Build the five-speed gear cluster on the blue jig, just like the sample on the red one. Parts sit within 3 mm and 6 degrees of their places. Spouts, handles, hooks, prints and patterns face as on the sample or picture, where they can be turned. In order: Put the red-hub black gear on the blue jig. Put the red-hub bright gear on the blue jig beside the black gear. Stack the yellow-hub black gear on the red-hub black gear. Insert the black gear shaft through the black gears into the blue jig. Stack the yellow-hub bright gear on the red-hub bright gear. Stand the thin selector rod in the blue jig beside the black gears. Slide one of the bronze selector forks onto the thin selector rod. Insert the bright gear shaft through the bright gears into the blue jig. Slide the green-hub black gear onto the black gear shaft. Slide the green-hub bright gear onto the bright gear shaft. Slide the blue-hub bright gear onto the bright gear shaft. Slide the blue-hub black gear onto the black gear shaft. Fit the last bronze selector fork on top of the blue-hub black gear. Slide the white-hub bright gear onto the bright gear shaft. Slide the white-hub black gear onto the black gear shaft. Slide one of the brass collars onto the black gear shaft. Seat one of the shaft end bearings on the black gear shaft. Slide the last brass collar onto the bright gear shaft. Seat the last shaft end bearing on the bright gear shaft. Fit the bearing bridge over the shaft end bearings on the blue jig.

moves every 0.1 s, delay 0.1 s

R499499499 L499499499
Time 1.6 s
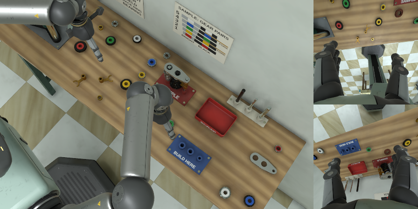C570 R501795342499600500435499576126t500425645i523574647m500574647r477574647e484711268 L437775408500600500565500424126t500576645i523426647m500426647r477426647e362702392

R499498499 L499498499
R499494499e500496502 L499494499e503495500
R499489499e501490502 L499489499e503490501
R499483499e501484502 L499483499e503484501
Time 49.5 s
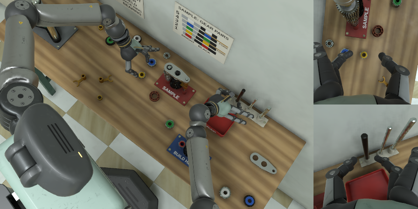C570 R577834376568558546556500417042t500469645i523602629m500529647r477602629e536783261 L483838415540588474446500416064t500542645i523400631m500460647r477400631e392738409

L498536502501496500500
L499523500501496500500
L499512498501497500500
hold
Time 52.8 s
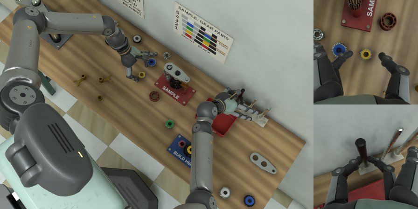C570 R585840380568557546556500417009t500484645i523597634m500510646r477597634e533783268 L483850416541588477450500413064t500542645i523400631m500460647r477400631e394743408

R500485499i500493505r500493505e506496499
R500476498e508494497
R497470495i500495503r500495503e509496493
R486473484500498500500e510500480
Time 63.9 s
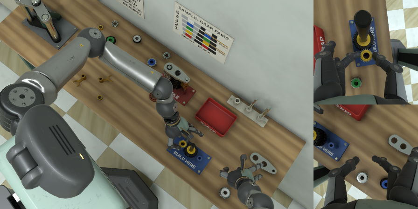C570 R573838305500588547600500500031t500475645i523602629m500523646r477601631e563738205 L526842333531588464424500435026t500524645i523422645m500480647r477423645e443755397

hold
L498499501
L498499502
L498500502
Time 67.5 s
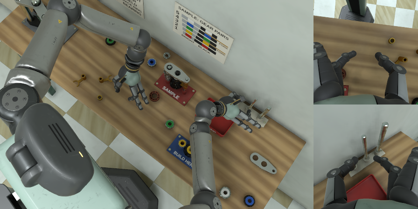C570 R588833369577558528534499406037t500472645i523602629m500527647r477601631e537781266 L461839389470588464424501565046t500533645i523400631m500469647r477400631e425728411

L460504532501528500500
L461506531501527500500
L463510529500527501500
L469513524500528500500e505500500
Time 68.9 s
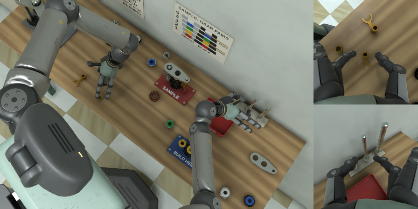C570 R588834369577558528535499406037t500472645i523602629m500527647r477601631e537781266 L438848409454589495488500599046t500533645i523400631m500469647r477400631e424728411

hold
hold
R501500499t500501500m500499500r500502498
R507505501t500504500m500495500
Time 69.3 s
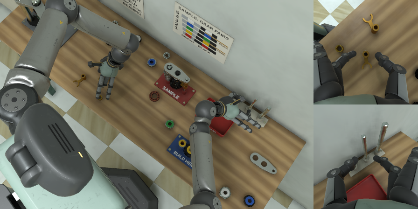C570 R588834369577558528535499406037t500472645i523602629m500527647r477601631e537781266 L438848409454589495488500599046t500533645i523400631m500469647r477400631e424728411

R514510503t500505500m500494500
R515511503t500505500m500494500
R513509503t500505500m500494500
R510506502501500500500t500505500m500494500
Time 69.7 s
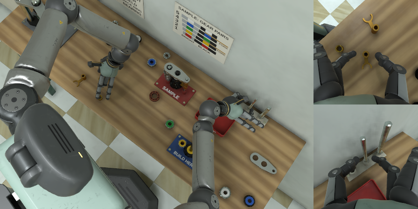C570 R593838370577558528534499406027t500476645i523602629m500521647r477600632e534781270 L438849409454589495488500599046t500533645i523400631m500469647r477400631e424728411

R507504501t500505500m500494500
Rt500505500m500494500
R501499499t500505500m500494500
Rt500505500m500494500
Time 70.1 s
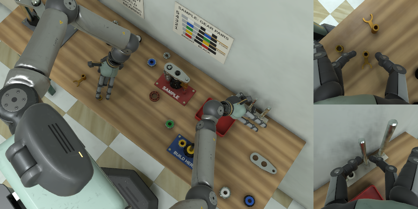C570 R596840371577557528534500406016t500481645i523602629m500515647r477600632e533781271 L438848409454589495488500599046t500533645i523400631m500469647r477400631e424728411

Rt500505500m500494499
Rt500505500m500494499
Rt500502499m500495498
Rt500508496i500498502m500486493r500500499
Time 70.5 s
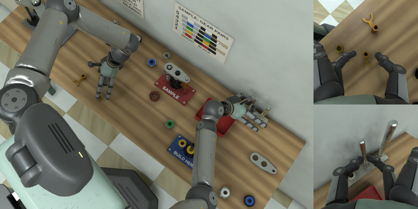C570 R596840371577557528534500406007t500485645i523602629m500510647r477600632e533781271 L438848409454589495488500599046t500533645i523400631m500469647r477400631e424728411

Rt500513493i500495505m500478488r500497502
Rt500515493i500494505m500476487r500495504
R499497499i500493505r500495504
R499492499i500494505r500497502e496501502
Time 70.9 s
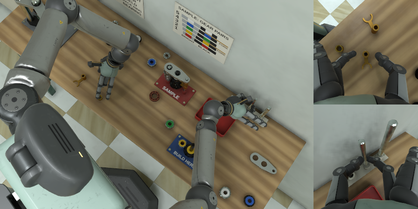C570 R596840371577557528534500406004t500487644i523598633m500508646r477594636e533781271 L438848409454589495488500599046t500533645i523400631m500469647r477400631e424728411

R500484498i500493505r500497502e498501500
R499476498i500493504e504499496
R497469495i500494504r500497502e510497491
R486471485500498500500i500494504r500497502e513500477
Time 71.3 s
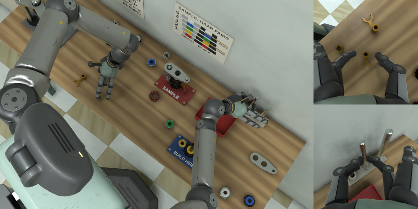C570 R596834371577557528534500406004t500487644i523590639m500508646r477590639e534781270 L438849409454589495488500599046t500533645i523400631m500469647r477400631e424728411

R475476473500495500500i500493504e515503462
R468480464500492500500i500496502e516503453 L499498498500500500500
R466481462500490500500e515500451
R465483463500489500500i500498501e513497453 L500499498
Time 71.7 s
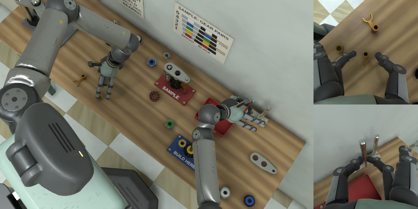C570 R586823362574558534541500409004t500487644i523583643m500508646r477587641e541782255 L438848409454589495488500599046t500533645i523400631m500469647r477400631e424728411

R464484464500489500500e512493456
R464485463500489500500
R464484463500489500500
R464485463500490499500
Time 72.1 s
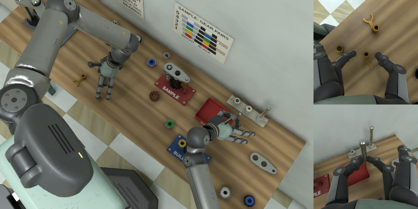C570 R571816346567558545556500417004t500487644i523581644m500508646r477587641e547778234 L438848408454589494488500599046t500533645i523400631m500469647r477400631e424728411

R463487463500490499500e516477471
R463492462500489500500e512479473
R464498463500489500500e505487475
R467508467501490500500e498493474
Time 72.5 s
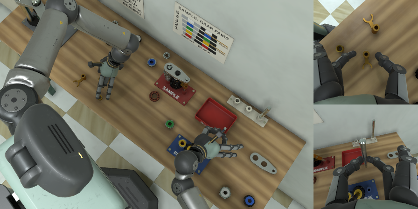C570 R554811329558558557570500428004t500487644i523581644m500508646r477587641e553768219 L438848408454589495488500599046t500533645i523400631m500469647r477400631e424728411

R471519471501490500500e495494471
R479529478500489499500e496491472
R486533486500489499500e499489478
R493530493500489500500
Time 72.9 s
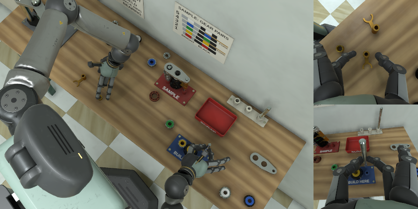C570 R543820318549557566580500440004t500487644i523581644m500508646r477587641e552765207 L438848408454589495488500599046t500533645i523400631m500469647r477400631e424728411

R497523496500490501500
R499512498500494501500
hold
R499499499
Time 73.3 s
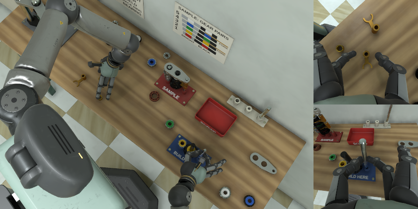C570 R542829317541557571586501449004t500487644i523581644m500508646r477587641e552762204 L438848408454589495488500599046t500533645i523400631m500469647r477400631e425728411

hold
hold
R499500500499499498500
R499502499498500497500
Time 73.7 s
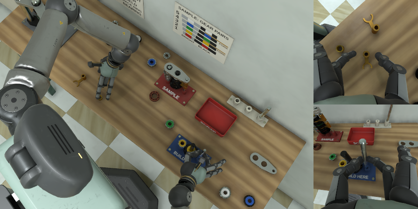C570 R542829317541558571586500450004t500487644i523581644m500508646r477587641e552762204 L438848408454589495488500599046t500533645i523400631m500469647r477400631e424728411

R499505499498500498500
R499507499
R499508499
R499507499
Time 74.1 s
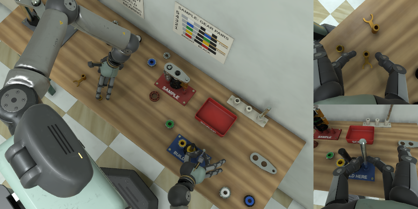C570 R542831317542558570587497450004t500487644i523581644m500508646r477587641e552763205 L438848408454589495488500599046t500533645i523400631m500469647r477400631e424728411

R499504499
hold
hold
hold
R499506500 L499505500t500496500i500498498m500505500r500497498
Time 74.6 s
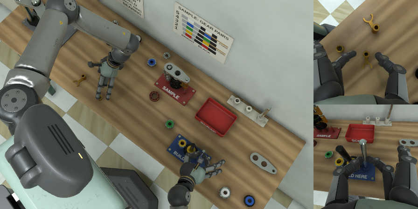C570 R542833317542558570587497450004t500487644i523581644m500508646r477587641e551764205 L438848408454589495488500599046t500533645i523400631m500469647r477400631e424728411

R499512500 L499510500t500495500m500506500
R500512499 L499511499t500495500m500506500
R500509499 L500509499t500494500i500497497m500506500
R498505499 L500506499t500494500m500506500
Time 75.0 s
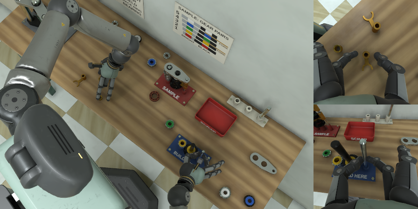C570 R542837317542558570587497450004t500487644i523581644m500508646r477587641e550766206 L438852408454589494488500599038t500529645i523401632m500474647r477398630e426731410

L499504499t500494500m500506500
R499499499 L499502499t500494500m500506500
Lt500494500m500506500
Lt500494500m500506500
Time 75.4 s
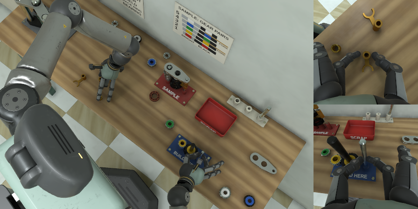C570 R542839317542558570587497450004t500487644i523581644m500508646r477587641e550767207 L438854408454589495488500599025t500523645i523401632m500480647r477397629e427732410

Lt500494500m500506500
Lt500499500m500504500
Lt500494498i500497498m500510496r500502502
Lt500488495i500501500m500519491r500506505
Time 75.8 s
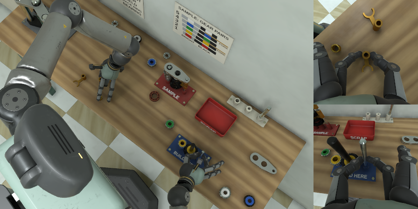C570 R542839317542558570587497450004t500487644i523581644m500508646r477587641e550767207 L438854408454589495488500599017t500519646i523401632m500484648r477397629e427732410

Lt500483493i500504503m500525487
Li500506505r500506505
Lt500483493i500506505m500524488r500506505
L499493499i500507505r500506505
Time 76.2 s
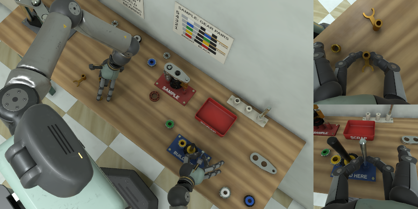C570 R542839317542558570587497450004t500487644i523581644m500508646r477587641e550767207 L438854408454589495488500599014t500518645i523404635m500486647r477404634e427732410

L499487499i500506504r500507505
L500482500i500505503
L499481499i500506503
L500487499i500506503r500502501
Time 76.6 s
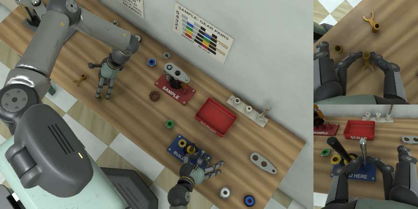C570 R542839317542558570587497450004t500487644i523581644m500508646r477587641e550767207 L438850408454589495488500599014t500518645i523411639m500486647r477411640e425730411

Li500506503r500503502
Li500506503r500503502
hold
Li500504502r500501500
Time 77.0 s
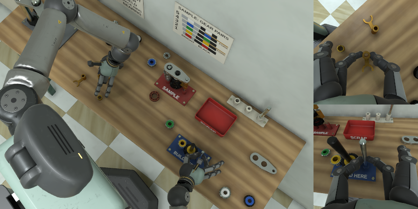C570 R542839317542558570587497450004t500487644i523581644m500508646r477587641e550767207 L438847408454589495488500599014t500518645i523418643m500486647r477413641e424728411

hold
Rt500515493i500499500m500478488 L498499500
L498500500r500503501
Li500501500r500505502
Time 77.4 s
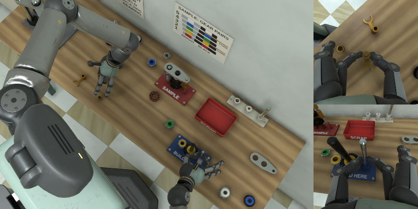C570 R542839317542558570587497450004t500487644i523580644m500508646r477587641e550767207 L438847408454589495488500599014t500518645i523421645m500486647r477415642e423728411

Ri500498501
Lr500505502
hold
Rt500507497m500488495 L501494498500495500500
R499500499t500499500i500501499m500499500 L505485496500487500500
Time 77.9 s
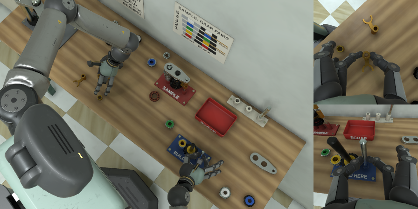C570 R542839317542558570587497450004t500487644i523578645m500509646r477587641e550767207 L438846408454588493486500599014t500518645i523423645m500486647r477422645e423728411

Rm500501500 L512478490500481500500
R499500499 L521476481500479500500
Rt500499500m500500499 L530476473500479500500
Rm500500499 L536478469500479499500e512494499
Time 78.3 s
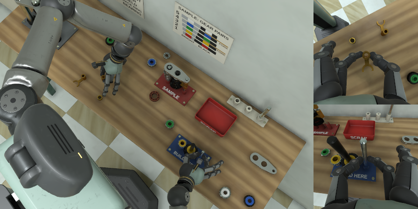C570 R542839317542558570587497450008t500485644i523579644m500511647r477587641e550767207 L445838403458589482461500592014t500518645i523423645m500486647r477422645e422725412

R498498495t500495500i500502499m500505500r500501499e502498501 L538482467500479500500e518490497
R494495489t500490500i500512493m500512500r500508494 L538485467500479500500e518492496
R496491484t500488500i500517490m500514500r500509494 L538485467500479500500
R501489482501500499500t500487500m500513500r500511492 L538486466500479500500
